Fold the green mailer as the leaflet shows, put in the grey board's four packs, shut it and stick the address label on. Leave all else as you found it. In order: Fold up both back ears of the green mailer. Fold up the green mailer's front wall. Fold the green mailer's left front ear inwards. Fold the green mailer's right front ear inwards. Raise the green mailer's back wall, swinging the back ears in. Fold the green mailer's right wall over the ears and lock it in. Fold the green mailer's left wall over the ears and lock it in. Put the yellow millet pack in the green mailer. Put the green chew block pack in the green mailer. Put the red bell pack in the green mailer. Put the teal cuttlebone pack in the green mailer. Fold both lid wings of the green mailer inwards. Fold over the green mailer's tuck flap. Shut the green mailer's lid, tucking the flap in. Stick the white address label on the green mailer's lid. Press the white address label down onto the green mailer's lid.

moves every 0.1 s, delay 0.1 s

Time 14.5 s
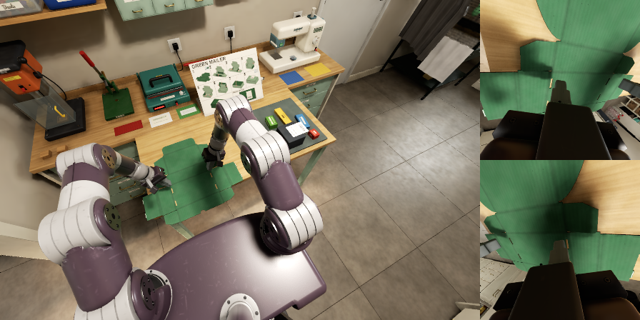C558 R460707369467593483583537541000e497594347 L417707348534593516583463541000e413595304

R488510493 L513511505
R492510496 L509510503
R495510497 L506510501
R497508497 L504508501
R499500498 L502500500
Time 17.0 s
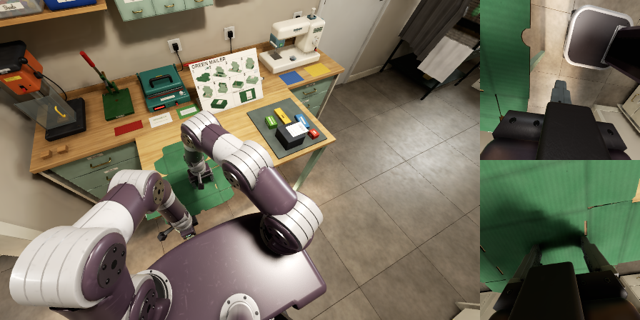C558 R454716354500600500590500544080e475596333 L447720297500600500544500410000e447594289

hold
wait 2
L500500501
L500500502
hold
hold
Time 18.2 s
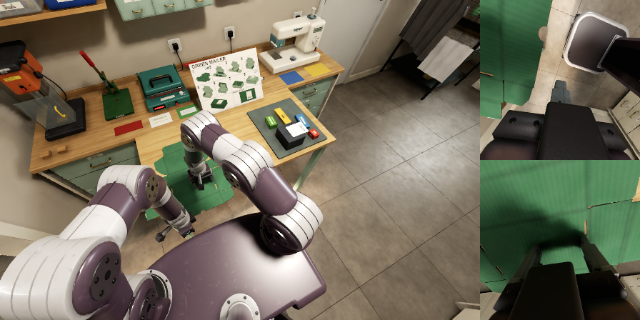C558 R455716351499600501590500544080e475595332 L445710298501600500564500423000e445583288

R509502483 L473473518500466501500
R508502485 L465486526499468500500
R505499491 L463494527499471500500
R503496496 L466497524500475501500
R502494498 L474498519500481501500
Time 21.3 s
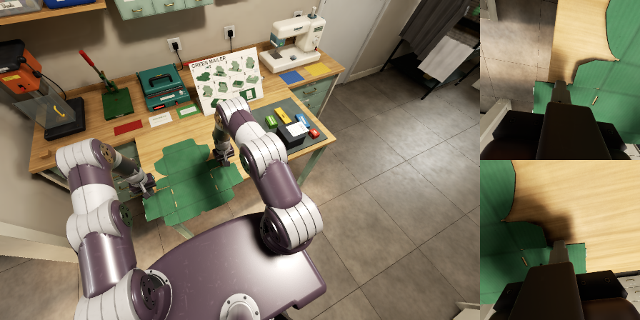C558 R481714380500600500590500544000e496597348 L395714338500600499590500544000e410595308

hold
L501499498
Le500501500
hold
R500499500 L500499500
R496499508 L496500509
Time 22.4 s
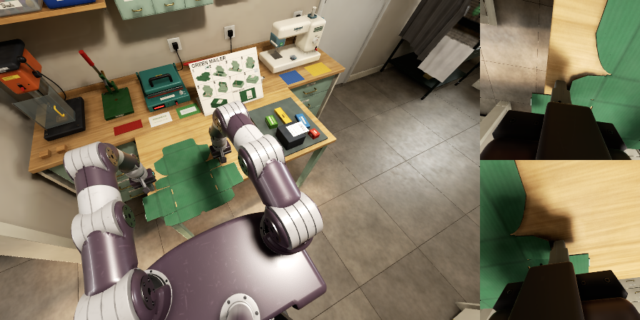C558 R476715385501600499590500544000e495602348 L393715344500600500590500543000e411600309

R496498497 L506499502
R498498497 L503498500
R500497495 L503496498500500500500
R501495493 L505494495
R502492489 L507493492
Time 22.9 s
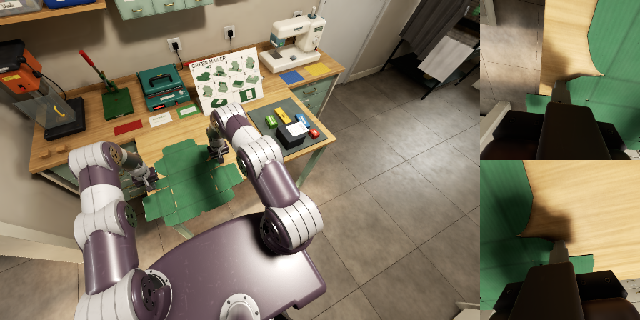C558 R474715384501600500590499544000e493600347 L395714345500600500590500543000e412599310

R503491486 L509491489
R501489486 L510489490
R499488486 L510488492
R496488489 L511488496
R495488492499500501500 L510488499500500499500
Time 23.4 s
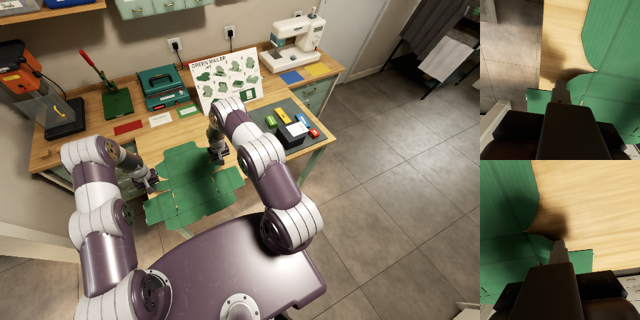C558 R475710379500600501590500544000e493594346 L399710342500600500590500543000e414593310

R505495497495501509500 L499495495503500491500
R516503502491500518500 L488502489507499482500
R516512502489500523500 L489512489511499477500
R508518499489500523500 L496518494512500477500
R502513498494500516500 L500514497508500485500
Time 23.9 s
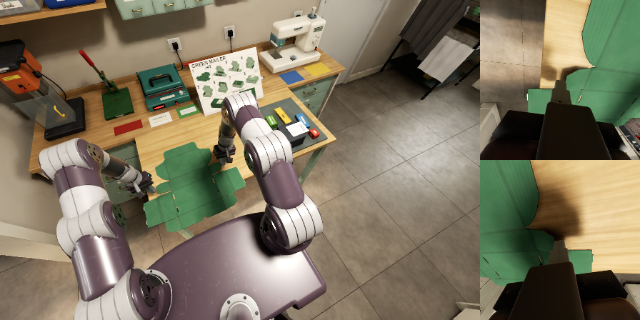C558 R478711378476596487587527542000e506598352 L397711338525596511587473542000e401597303

R501505500
hold
R501499498 L501499498501500500500
hold
hold
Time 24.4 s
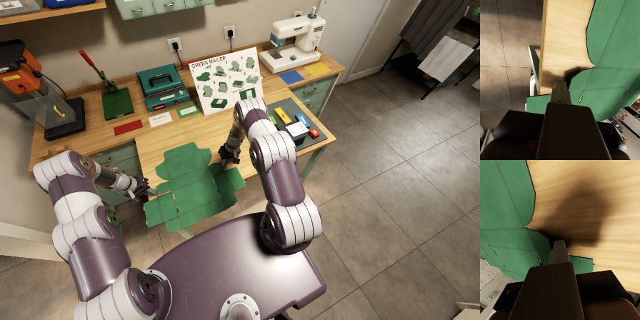C558 R479714378466593484583537541000e508601353 L397713338533593516584463540000e398599302

hold
hold
R493498494 L508497502
R486495490 L515495505
R485490490 L517491506
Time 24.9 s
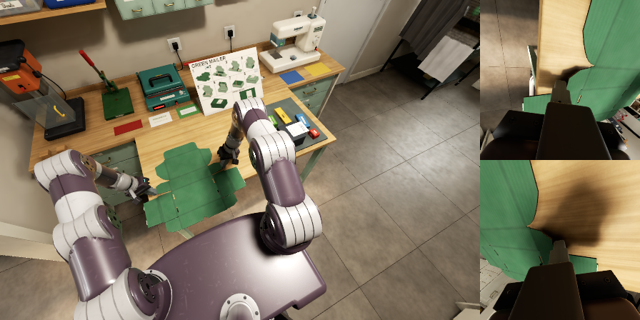C558 R477713376467593484584537541000e508600352 L399713339533593516584463540000e399599302

R483488489 L519488507
R481490489 L521489508
R483488491 L518488508500500499500
R483489490 L518490508
R481493490 L520493508
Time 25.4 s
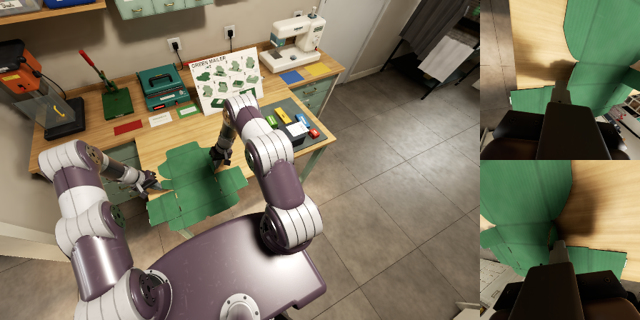C558 R467707371467593484584537541000e501593348 L409707343533593516584463540000e407592305

R481498490 L520498508
R481502490 L520502508
R482506491 L519506508
R484508492 L516509507
R488510493 L513511504
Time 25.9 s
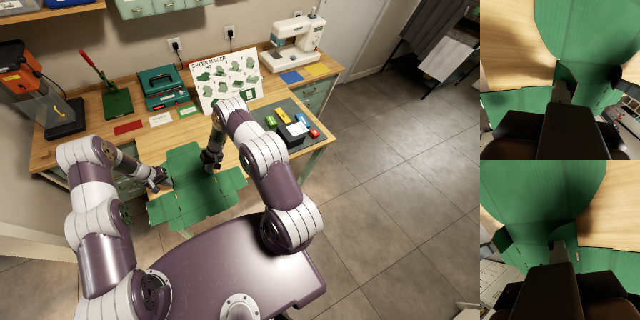C558 R458708367467593484584537541000e495594346 L418708348534593516584463540000e412593309

R492511494 L510511502
R495510497 L507511502
R496508498 L504509501
R498500498 L502500500
R501490499 L499489498
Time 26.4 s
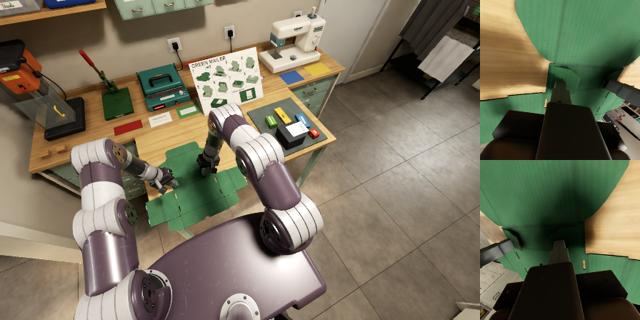C558 R454713365466593484583537541000e491599344 L422713350534593516584463540000e415598311

R508477503 L493476496
R514466505500500499500 L487466491500503501500
R518461498504500491500 L487462478502517504500
R516464489508500482540 L491465463503532508500
R501484476509500480540 L505480454503539510500
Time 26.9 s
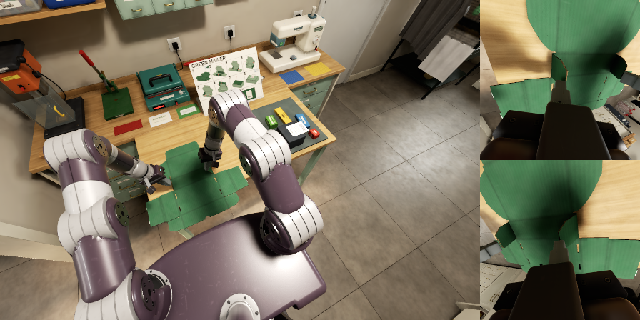C558 R460699365474596488586528542000e494586342 L417699343532594513591466525000e413586307

R486508467508500481540 L520495451503541510500
R482528470506500485540 L530505451503540510500
R487537480504500491537 L532508453503538510500
R495531489502500496500 L528508459502533509500
R499521495 L524506464501527507500
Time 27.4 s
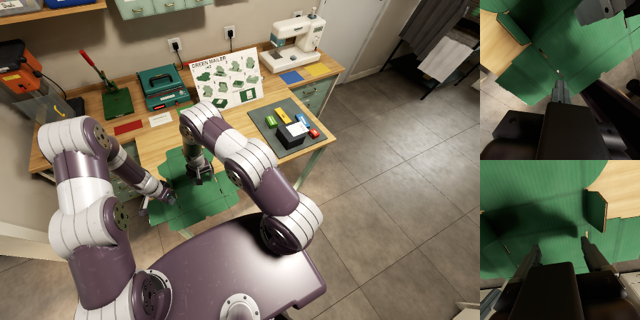C558 R454710352500600500590500543080e476590331 L430699318517599501586486452000e425573306

R501515498 L521505467501524506500
R501512499 L520506467501525506500
R500507499 L521508466501525506500
R500505499 L521509466501525506500
R500504500 L519518470501522506500
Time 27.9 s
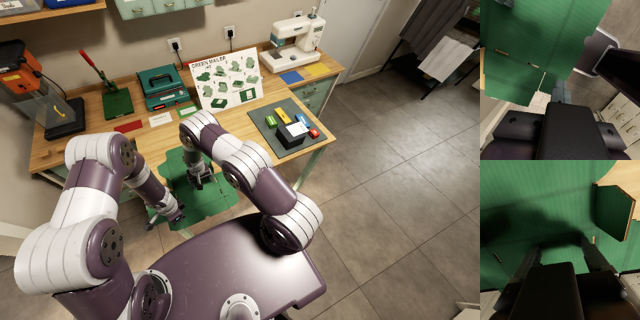C558 R454715352500600500590500543080e475595332 L441702302504600499557497418000e440576294

R501505500 L515534477501516504500
R501506500 L510541485500510502500
L504536493
L501523498
L500510499
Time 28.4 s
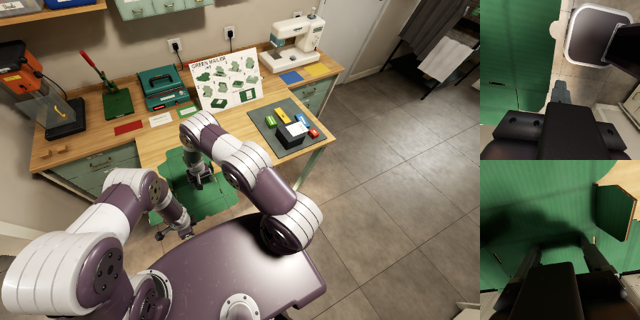C558 R453715353500600500590500543080e475595333 L446719297500600499543500410000e446591289

hold
L500500500
hold
hold
hold
hold
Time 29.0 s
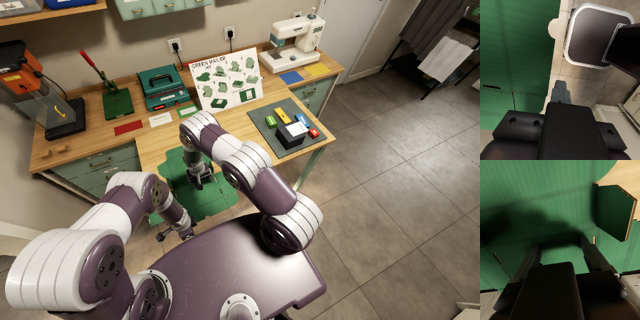C558 R453715353500600500590500543080e475595333 L446720296500600500543500410000e446594289

L500500502
hold
hold
hold
L504500509
L507501516
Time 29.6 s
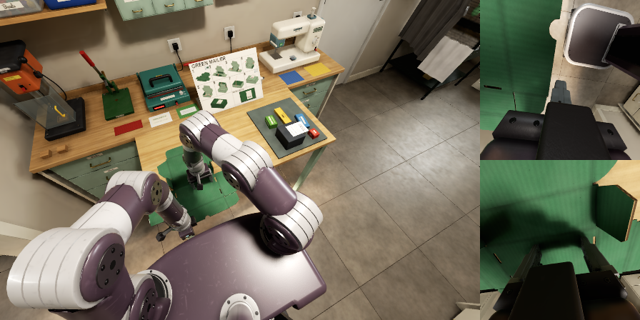C558 R453715353500600500590500543080e475595333 L446720297500600499543500410000e446594289

L506497512
L502491505
L500485505501500500500
L498481506
L497478510
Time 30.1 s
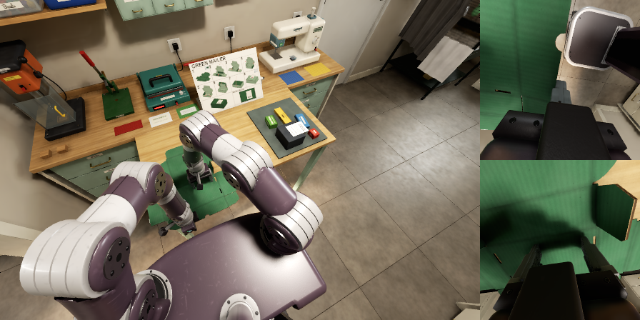C558 R453715353500600500590500543080e475595333 L447716301500600499543499410000e447589294

L495477514
R501507498 L493479520
L491482524
L489487528
L489491530
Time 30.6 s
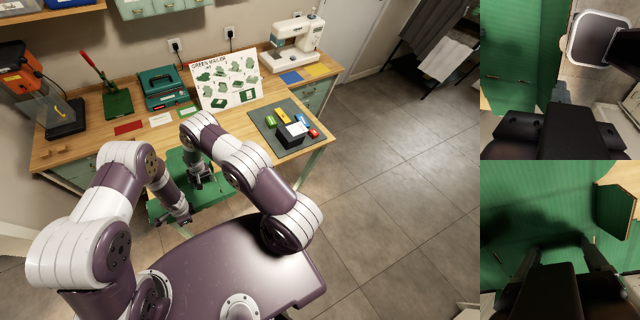C558 R453715354500600501590500543080e475595333 L444707307500600499543499410000e444581301

L490498527
L491503522
L492506517
L494506513
L498502501
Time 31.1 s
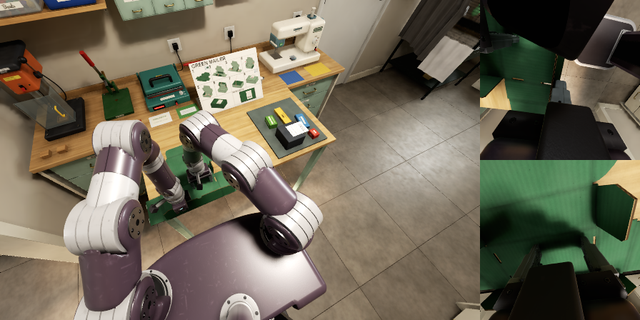C558 R453715353500600501590500543080e474595332 L439706319500600499543499410000e439580312

L502497488
L500497475
L496499466
L490501461500500500513
L480501461
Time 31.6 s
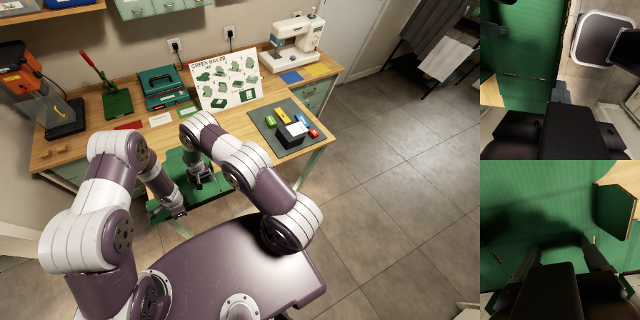C558 R453715353500600500590500543080e474595332 L438706308500600500543500410000e439580298

L474501471500500500531
L476500493
L482500513
L489501521
L496501521
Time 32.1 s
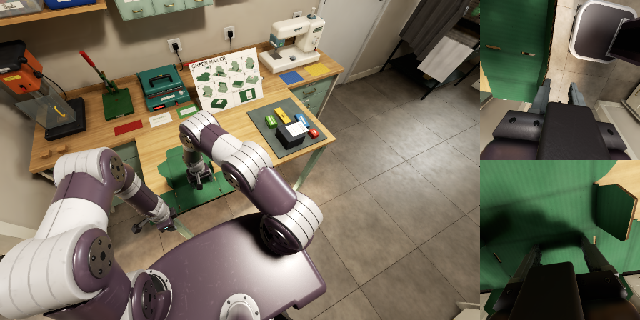C558 R453715353500600501590500543080e475595333 L428706303500600500543500410037e430580296

L505500519
L512500516
L517500513
L520500510
L522500508
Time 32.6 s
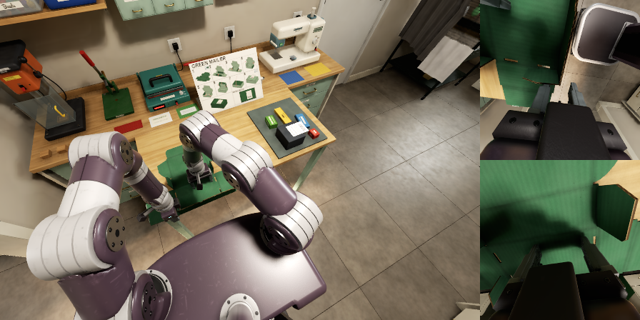C558 R453715353500600500590500543080e475595332 L431706311500600500543500410037e433580303

L520499508
L516499508
R502505498 L511500508500500499491
R502500498 L505500508
R505488498499493500460 L501500507501500500490
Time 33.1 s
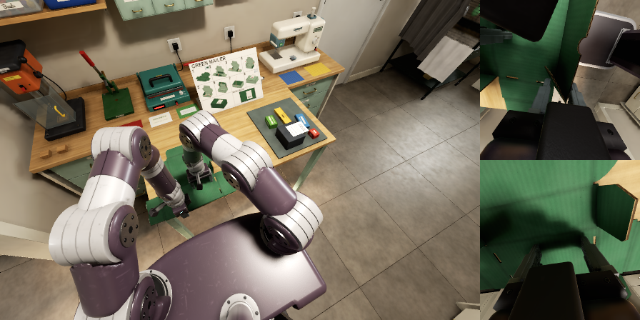C558 R453715353500600500590500543080e475595332 L440706315500600499543499410029e441580308

R510466499500476500460 L499499504500500500490
R518451497500462500473 L500499501500500500490
R527453492500455500500 L500499499501500500490
R535465484499454500500 L501499498500500500495
R543479476499454500500 L500499498500500500495
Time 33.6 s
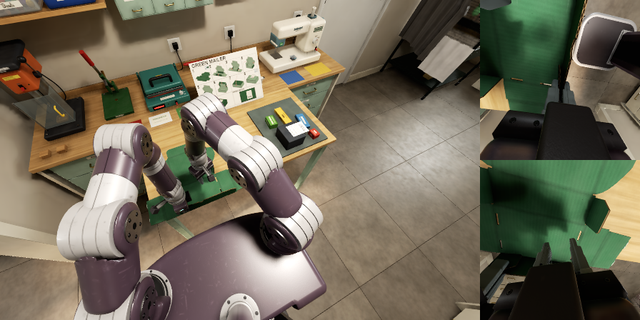C558 R461699351499600501560500580038e481578330 L440706317500600500543500410010e441580307

R548492470499455499500 L500500499
R551497467500454499500
R549501468500457499500
R544511471499463499500e512506509
R534521476499472500500e505519514
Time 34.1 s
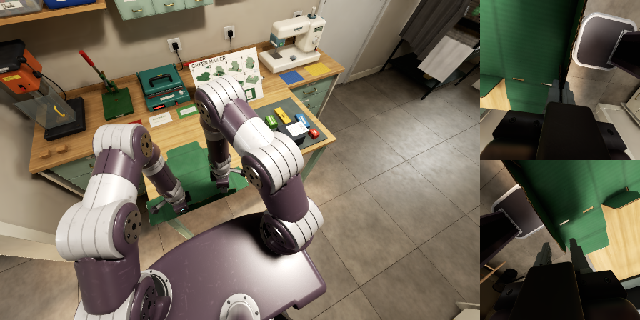C558 R485694337500600501481499598038e491568328 L440706317500600500543500410008e441580308

R519526487500486500500e499527514
R507523494e494525511
R501512498
R500503499
hold
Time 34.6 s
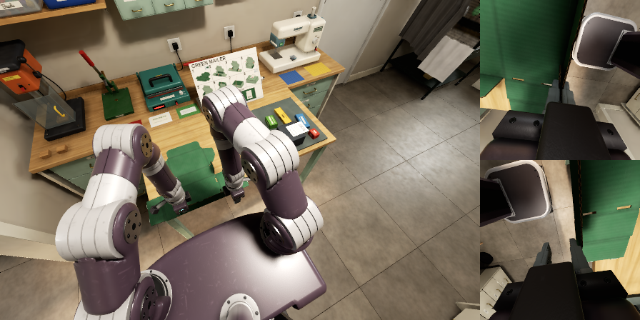C558 R494705330499600500456500590038e492578334 L440706317500600500543500410008e441580308

hold
hold
hold
L500501497
hold
L501500497
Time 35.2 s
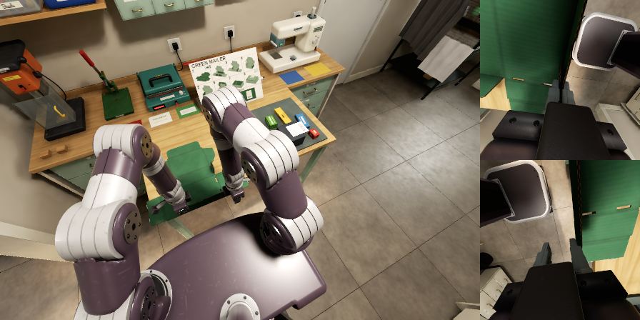C558 R494705331500600500457500590038e491578334 L440706317500600500543500410008e441580307

hold
hold
R499503502 L500500498
R497505505500501500500
R493503510
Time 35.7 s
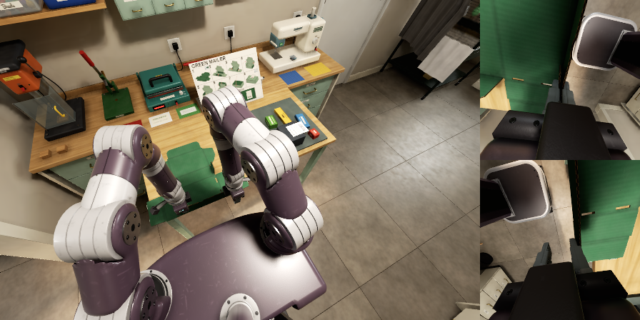C558 R494706331500600500457500590038e491579335 L440706316500600500543500410008e441580307

R489500513
R484500509501501500500
R480500503
R479499496
R479499491
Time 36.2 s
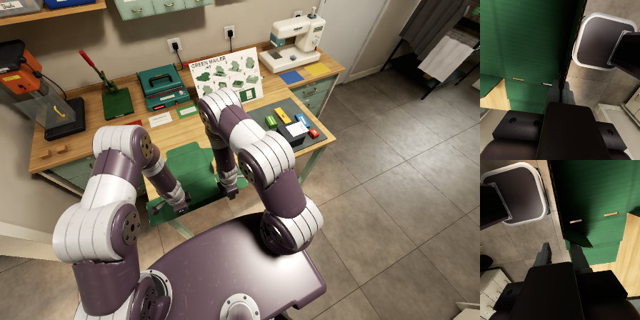C558 R487707336500600500459500591038e488580334 L440706316500600500544500410008e441580307

R480499489
R481499489
R483499491
R487499494500499500490
R491499499
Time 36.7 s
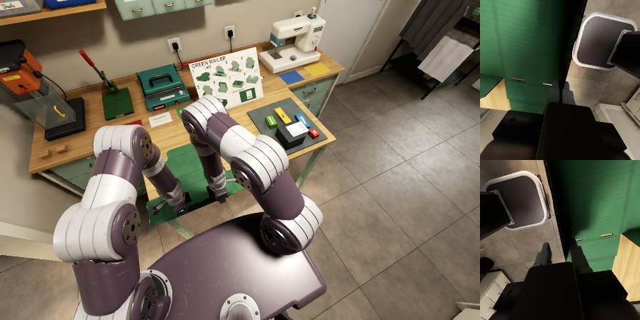C558 R476707331500600500458500591036e480580326 L440706316500600500543500410008e441580307

R495500503500500500471
R498499504
hold
R500499500
R500499500500499500514 L500500499500500500500
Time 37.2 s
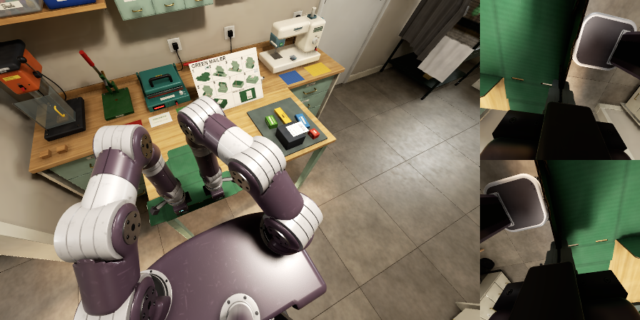C558 R474707332500600500459500591008e479580326 L440706316500600500543500410008e441580307

R498499501
R495500503500499500530
R488502505
R481504507500500500529
R477508506
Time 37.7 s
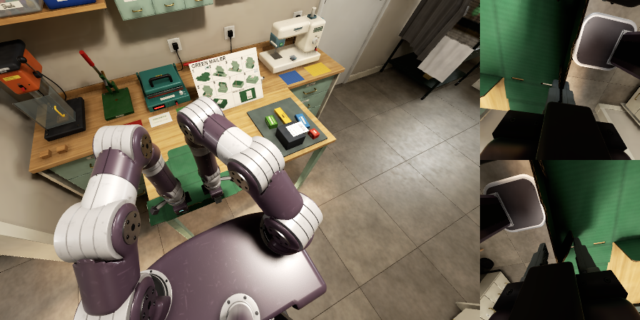C558 R470707333500600500458500591067e477582327 L440706316500600500543500410008e441580307

R475512504
R479515502
R486516499
R494514498
R498512499 L501499498500500500526
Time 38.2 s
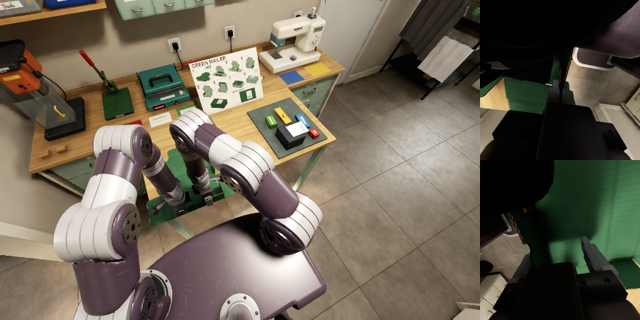C558 R461714335501600500458500591080e472589325 L440706316500600500543500410008e442580307

R501509499 L500498495
R501512498 L499495492
L493488492
L489483494
L491488497
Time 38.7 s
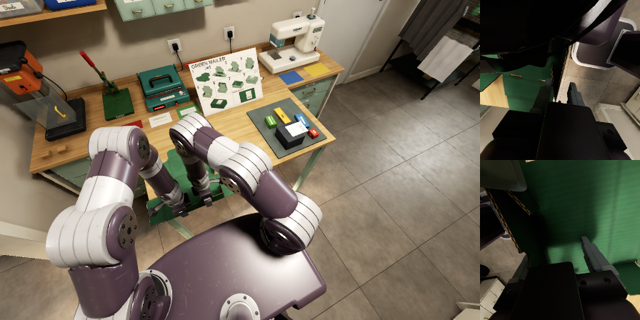C558 R459716336498600503458497591081e471591326 L438703314500600501543501410034e438576305

L496496498
hold
hold
hold
L499500501
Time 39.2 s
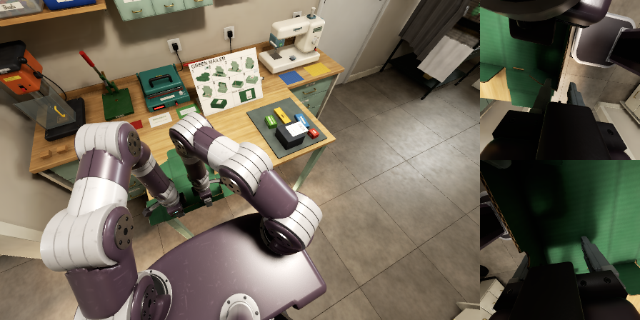C558 R459716336497600503458497591081e471591326 L436700314500600500543500410034e437574305

hold
hold
R501511498 L495495507500500499540
L483483521500500499540
L472478536500501500540
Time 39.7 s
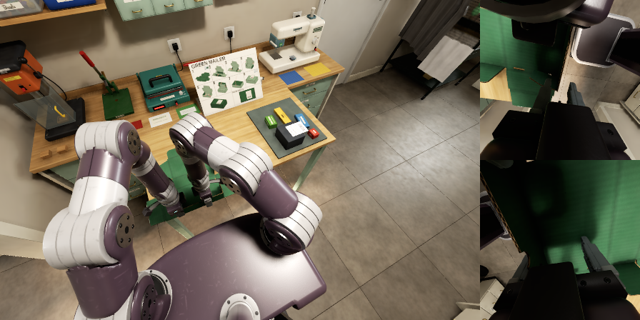C558 R459716336497600503458496591081e471591326 L436699315500600500543500410039e436574306

L468486551
Re501511500 L468494561e489518492
L465496569e493529496
L459496565496500505500e491530502
R500500500500500500500 L515512475502500497500
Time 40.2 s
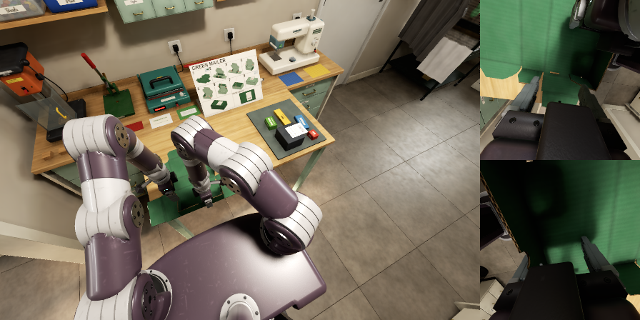C558 R459719335497600503458496591080e471593325 L419692344500600500542500409079e427577309

hold
hold
L501497498
hold
hold
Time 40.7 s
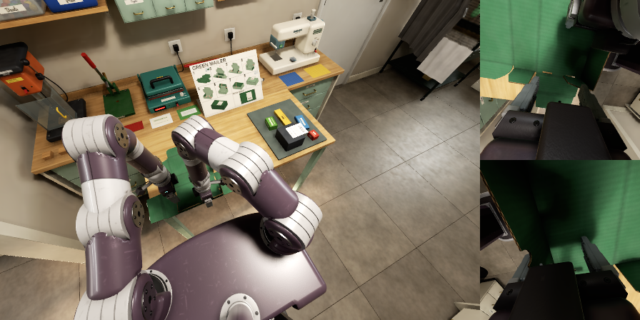C558 R460719336497600503458496591081e472593325 L427698333505600502542500409079e430575309

R501501498498499497500 L495498506500500501500
R501502498497498496497 L489496514499500503500
R500503499497499497500 L485495520498500504500
R500503500498499498494 L483495524498499504500
R500504501 L483496527
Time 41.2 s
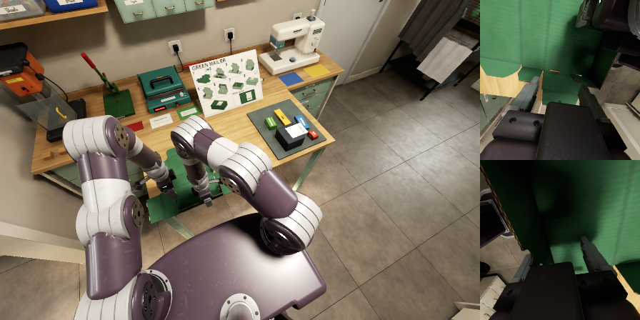C558 R459719336500600501457499590078e471594325 L423696338502600501542500409079e429576309

R500504501499500499496 L484498527
L486504525
R501505500 L489510522
R501507499 L494513513
R501508499 L498512505
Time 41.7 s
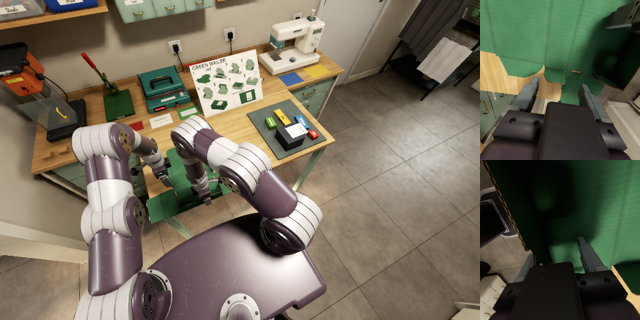C558 R459719337500600501457499590068e471594326 L414698353500600499543499410079e426587313

L499507501
L500503500
hold
hold
hold
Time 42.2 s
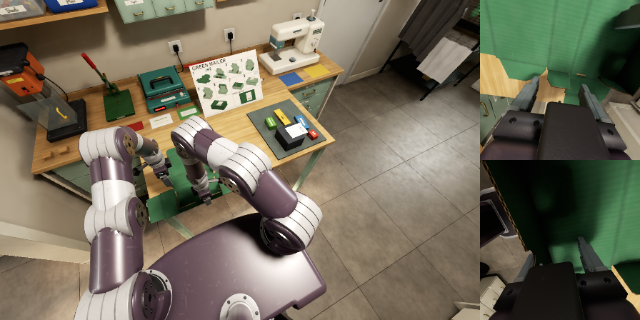C558 R459719337500600502457498590068e471594326 L414701353500600500543500410079e425589313

hold
hold
L500499502
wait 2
L499500500
hold
R501508499 L499508499
